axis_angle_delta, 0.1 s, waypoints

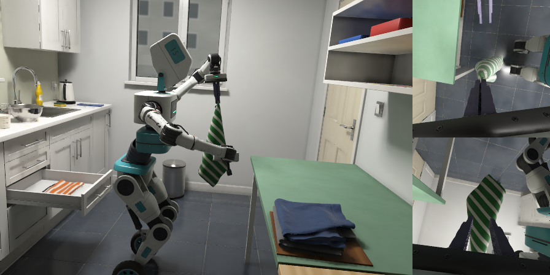R 451 -161 874, -12 93 -34, -99 -12 0, 40. L 399 101 1162, 16 -6 -98, -96 -26 -14, 2. Base. Camera 434 -1923 1353, -4 98 -20, 100 6 7

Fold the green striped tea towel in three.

right position: 0.0 0.0 0.0; rotation: -0.94 -0.15 -0.31 0.3
left position: 0.0 0.1 0.0; gripper: 0.4
base: -0.1 0.0 0.0
